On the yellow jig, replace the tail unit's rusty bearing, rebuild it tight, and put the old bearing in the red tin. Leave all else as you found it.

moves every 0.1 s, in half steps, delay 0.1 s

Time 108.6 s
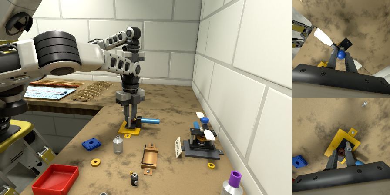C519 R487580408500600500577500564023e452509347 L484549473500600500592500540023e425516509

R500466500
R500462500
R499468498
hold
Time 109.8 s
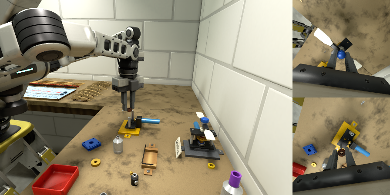C519 R486566399500600500577500564023e450501339 L484549473500600500592500540023e425516509

R484500401
R485498402
R487500401
R487500401
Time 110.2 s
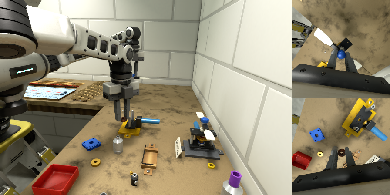C519 R482566377500600501577500564023e447497318 L484549473500600500592500540023e425516509

R485502402e464496420
R486514407
R488532418
R492562447
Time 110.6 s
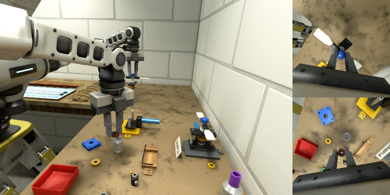C519 R480568356500600500577500564023e439497300 L484548473500600500592500540023e425516509

R496582477
R499578496
R500564500e514522507
R500544500
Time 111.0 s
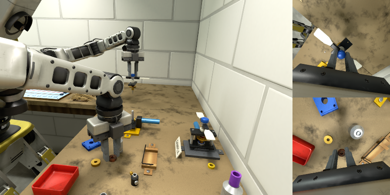C519 R479585351499600500577500564023e439505295 L484549473500600500592500540023e425516509

R500526500499500498511
R501514502
hold
hold
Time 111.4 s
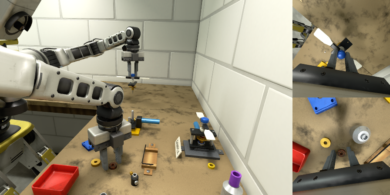C519 R479590351500600500577500564034e441507296 L484549473500600500592500540023e425516509

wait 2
R500472500
R500442500
R498418501
R499406496
